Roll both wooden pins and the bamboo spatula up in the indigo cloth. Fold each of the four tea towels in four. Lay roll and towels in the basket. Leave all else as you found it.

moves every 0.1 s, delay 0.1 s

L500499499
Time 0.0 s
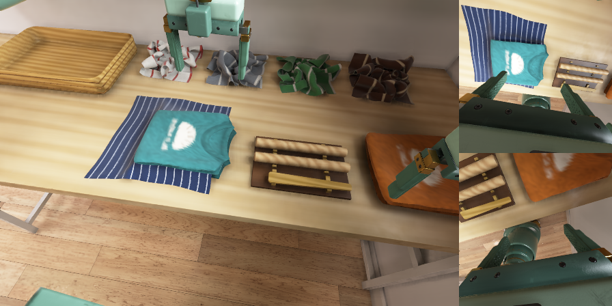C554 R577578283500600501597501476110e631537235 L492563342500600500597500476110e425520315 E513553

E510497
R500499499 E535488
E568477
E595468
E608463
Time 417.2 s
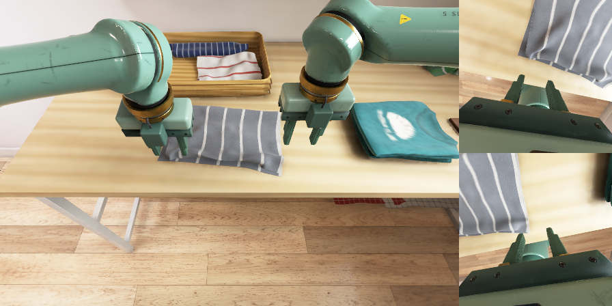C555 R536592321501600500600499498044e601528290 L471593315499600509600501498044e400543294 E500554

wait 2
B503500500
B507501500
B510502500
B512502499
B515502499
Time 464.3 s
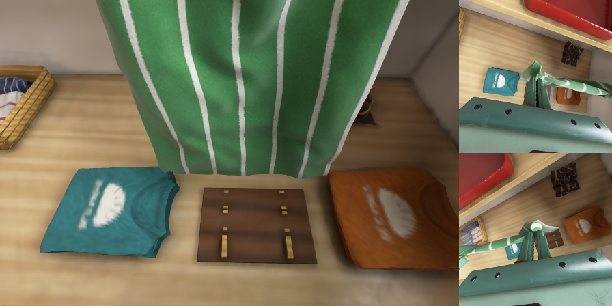C555 R531497293489584553596522485008e603482261 L475498295515584552599487493002e403485274 E500554

B491529499
B490532499
B489535499
B488538499
B487541499
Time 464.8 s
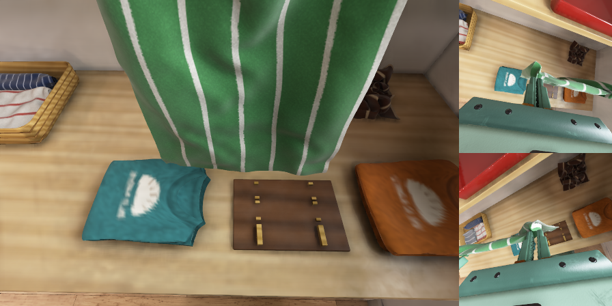C555 R531497293489584553596522485008e604482262 L475498295515584552599487493002e404485274 E500554

B487543499
B486545499
B485546499
B484549499
L499499499 B484550499
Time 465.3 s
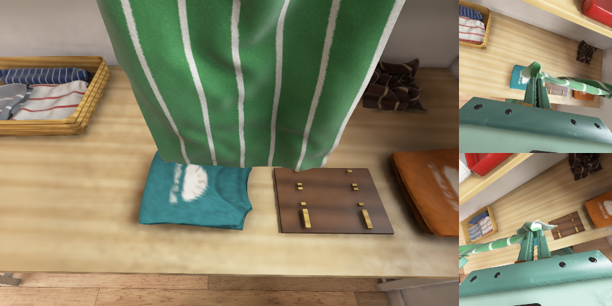C555 R531497293489584553596522485008e605482262 L475498295515584552599487493002e405485274 E500554

B484552499
B484553499
B483554498
B483554498
B483554499
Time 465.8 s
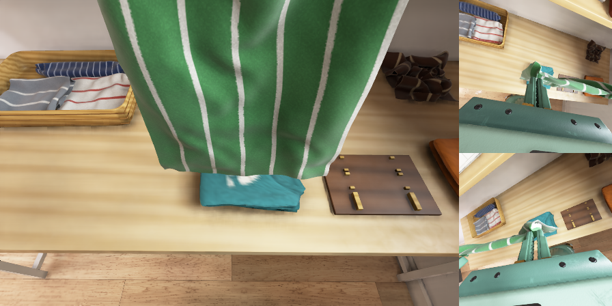C555 R531497293489584553596522485008e605482262 L475498295515584552599487493002e405485274 E500554

B483554499
B483555499
B484553499
B484553499
B484551499
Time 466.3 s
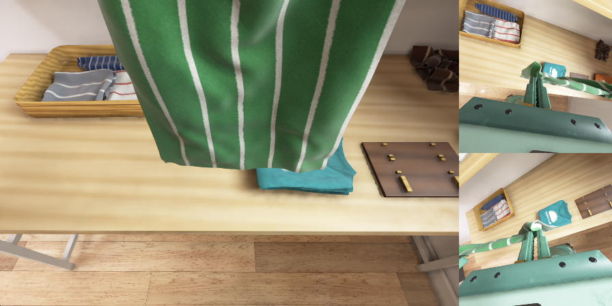C555 R531497293489584553596522485008e605482262 L475497295515584552599487493002e405485274 E500554

B484550498
B484549499
B485548499
B486546499
B487542499
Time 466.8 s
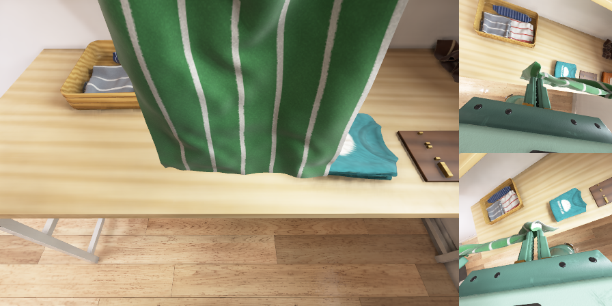C555 R531497293489584553596522485008e605482262 L475497295515584552599487493002e405485274 E500554

B487540499
B488539499
B489536499
B490533499
B491529499
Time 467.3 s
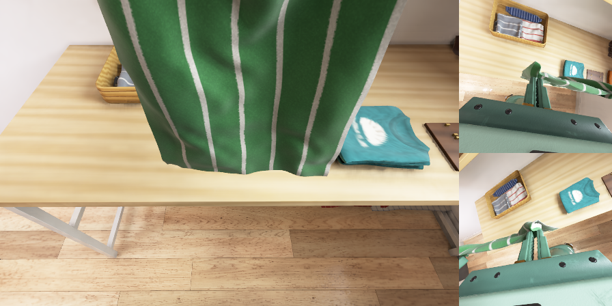C555 R531497293489584553596522485008e604482262 L475498295515584552599486493002e404485274 E500554

B492526499
B493523500
B494519500
B495516500
B496513500
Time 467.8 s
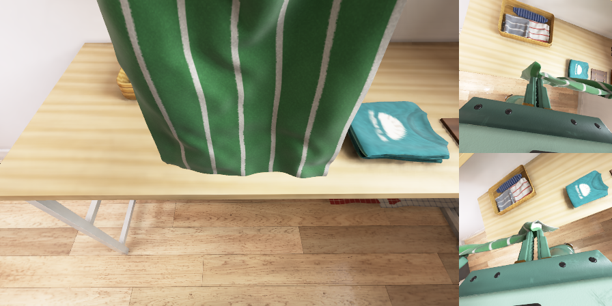C555 R531497293489584553596522485008e603482261 L475497295515584552599486493002e403485274 E500554

B497508499
B498504500
hold
hold
hold
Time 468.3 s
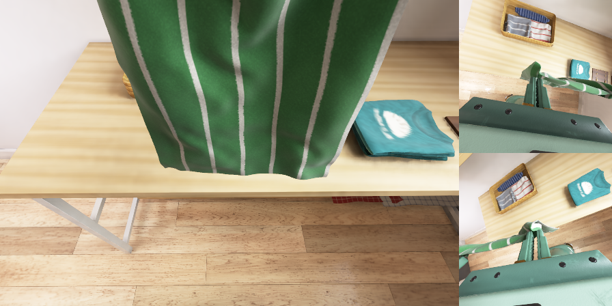C555 R531497293489584553596522485008e602482261 L475497295515584552599487493002e402485273 E500554

hold
hold
hold
hold
R495514495500499500500 L494513493
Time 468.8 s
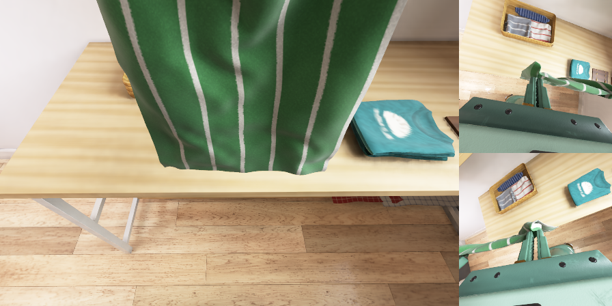C555 R531497293489584553596522485008e602482261 L475497295515584552599487493002e402485273 E500554

R491528491 L489527488500499500500
R490532491501498500500 L488531489500498500500
R493531493 L492530491
R498531496499499500500 L497529494e493514507
R500531498498499500500 L500530497499500500500e495515510
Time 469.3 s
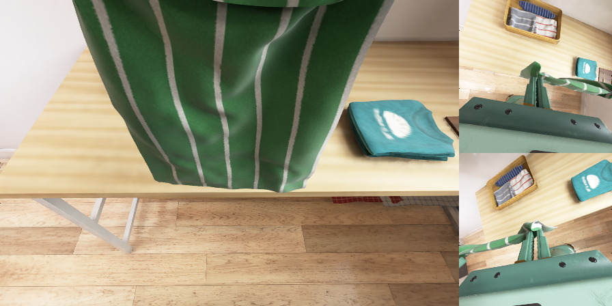C555 R527512290488584553597522488008e603487266 L470512290514584553599487495002e395490273 E500554

R500530499 L500530499498500500500e496515510
R500528498498500500500 L500529499498500500500e497514509
R500525498498500500500 L500526498498500500500e497513508
R500523500 L500523500e500513509
R500522507499500500500 L500521508499500500500
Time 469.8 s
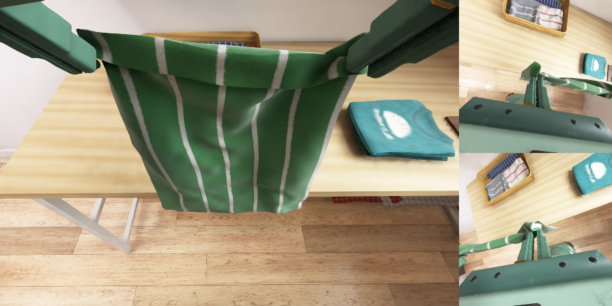C555 R527528289487585551597522488008e604494272 L470528290514585550599487495002e394498278 E500554

R500519516 L500519516
R500515525 L500515524
R500511530 L499511530
R500506530 L499507530
R500502528 L499502528e501516509
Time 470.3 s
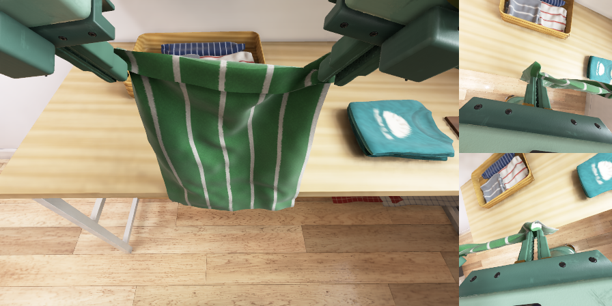C555 R527537301487586549597522487008e605501276 L470537302514586549599487495002e393509284 E500554

R500499527 L500500527e504516509
R500500527 L500500528e504516509
R500500527 L499500528
R500500528 L499500528
R500499527500500500500 L500500527500500500500
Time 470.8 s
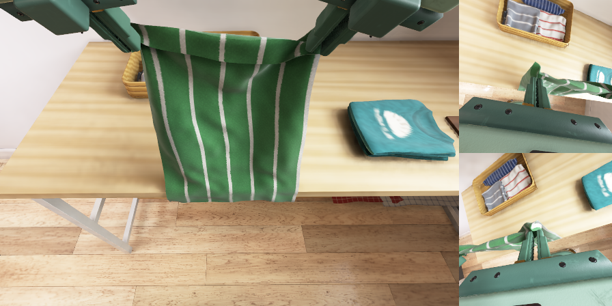C555 R527537317487586550597522487008e605504279 L470537318514586549599486495002e395517288 E500554

R499500527499500500500 L500500527
R499500527 L499500527499500500500
R500500527499500500500 L499501526e509512508
R500500526 L500500526499500500500e509512508
R500501525499500500500 L500502526499500500500e511510508
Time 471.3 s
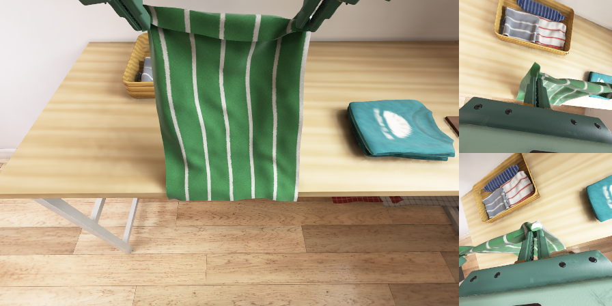C555 R527538333488587547597521487008e601506282 L471538333514587547599486495002e399523292 E500554

R500505524498499500500 L499506525499500500500
R499510524498499501500 L500510524498500500500
R500517524498500501500 L500516523497500500500
R500523523497500500500 L500523523497500500500
R499526523497500500500 L499527522497500500500
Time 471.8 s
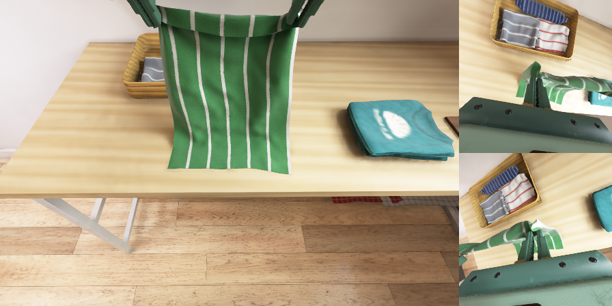C555 R527545347487589543597521486008e597509287 L471544347514589542599487496002e404530297 E500554

R499527522497500500500 L500528521497501500500
R500526520497500500500 L500526520498501500500e511523505
R500524518498500500500 L500525519498500500500
R500521517498500500500 L500522517497500500500
R500518515497500500500 L500518514497500500500
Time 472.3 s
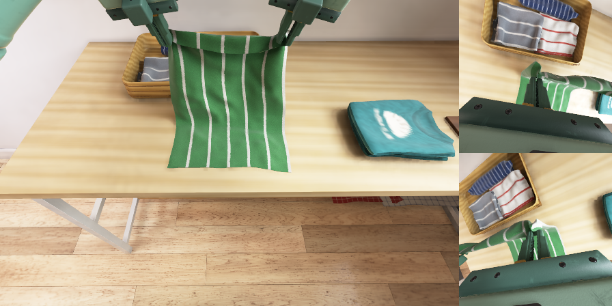C555 R527559358487592537597520485008e592517292 L471559359514592537599487496002e410541299 E500554

R500516513497500500500 L500516513497500500500
R500513512498499500500 L500514512498500500500
R500508507 L500508507499500500500
R500502501500500500500 L500501501
hold
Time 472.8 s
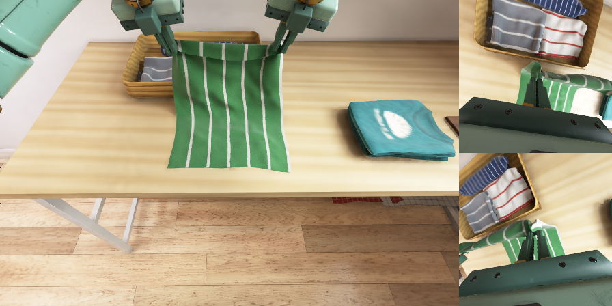C555 R528566365486593533597519485008e587522296 L471567365514594532599487497002e415544300 E500554

hold
R500499500
hold
hold
hold
hold
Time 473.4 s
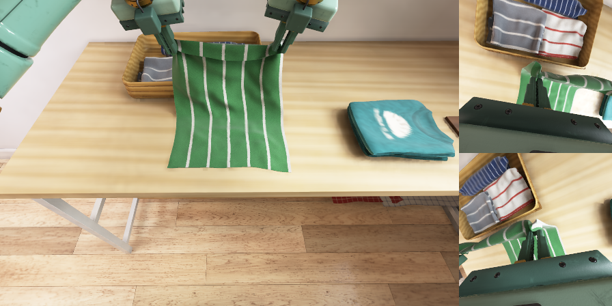C555 R527566365486593533597519485008e587522296 L471566365514594532599487497002e415544301 E500554

hold
R500506495498499499500 L501506495498500500500
R501513491496498499500 L501514491496501500500
R501516489495498499500 L501517489495501500500
R501516489495498498500 L501516488495500501500
R502516488495498498500 L501516487495500501500
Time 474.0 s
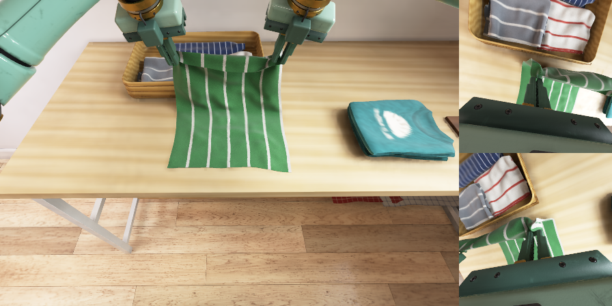C555 R528572361487595527598517487008e587523296 L471572362514595527599487497002e414547300 E500554

R502517486495498498500 L502516486495500500500
R501517485496498498500 L502517485496501501500
R501517484496498499500 L502517484496501501500
R502516482495498499500 L501516483495500501500
R502517481495498499500 L501517483495500501500
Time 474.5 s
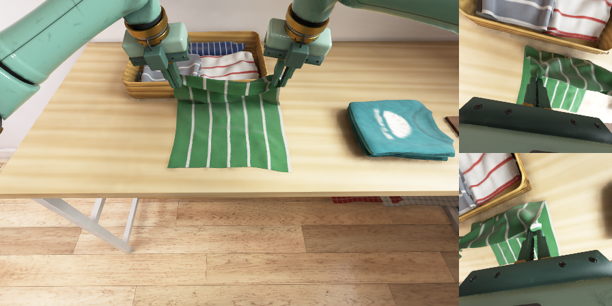C555 R528582353489598518599513489008e589527296 L472582354512597519599488498002e412550299 E500554

R501517480496498498500 L502517482495500501500
R501517480496499498500e505511499 L502517481495500501500
R501516480495499499500 L501517482495501501500
R501517481495498499500 L501516483495501501500e498510496
R501516482495498499500 L501516483495500501500e499510496
